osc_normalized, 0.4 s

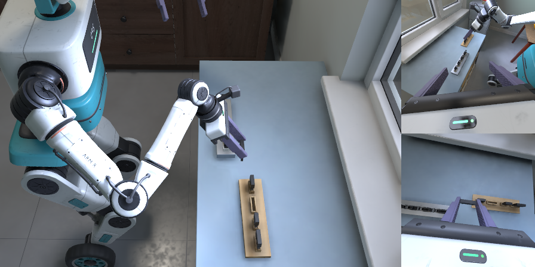R 549 -192 143, 52 -1 -85, -2 -100 0, 47. L 394 217 311, 24 -78 -58, -88 -42 20, 128. Camera 409 -909 1072, 2 64 -77, 100 -3 0

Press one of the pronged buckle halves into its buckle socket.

[-0.122, 0.524, -0.030, -0.004, -0.002, 0.008, 0.42, 0.000, 0.000, 0.000, 0.000, 0.000, 0.000, -1.00]
